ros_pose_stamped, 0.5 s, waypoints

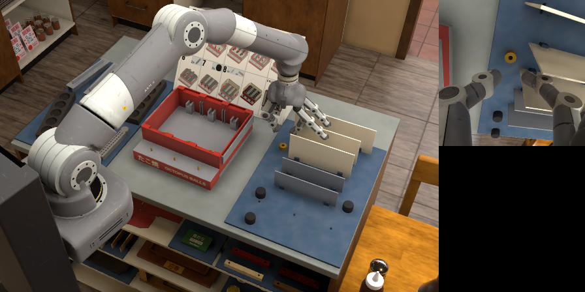R 735 -130 944, -4 -7 -100, 42 -91 4, 28, tips 0 -27 176, 30 125 157, 0 25 178, -30 125 157. Base. Camera -349 -769 2146, 53 45 -72, 63 -77 -1
pose: {position: {x: 0.7351, y: -0.1299, z: 0.9442}, orientation: {x: 0.976, y: 0.215, z: -0.029, w: 0.029}}
gripper: {position: 0.0282}
thumb: {thumb_x: 0.0000, thumb_y: -0.0269, thumb_z: 0.1760}
index: {index_x: 0.0303, index_y: 0.1248, index_z: 0.1565}
middle: {middle_x: 0.0000, middle_y: 0.0245, middle_z: 0.1784}
ring: {ring_x: -0.0303, ring_y: 0.1248, ring_z: 0.1570}
base: {forward: 0.0000, left: 0.0000, turn_left: 0.000}

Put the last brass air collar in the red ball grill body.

pose: {position: {x: 0.7359, y: -0.1289, z: 0.8741}, orientation: {x: 0.976, y: 0.216, z: -0.029, w: 0.029}}
thumb: {thumb_x: 0.0000, thumb_y: -0.0267, thumb_z: 0.1760}
index: {index_x: 0.0303, index_y: 0.1248, index_z: 0.1564}
middle: {middle_x: 0.0000, middle_y: 0.0242, middle_z: 0.1783}
ring: {ring_x: -0.0303, ring_y: 0.1243, ring_z: 0.1576}
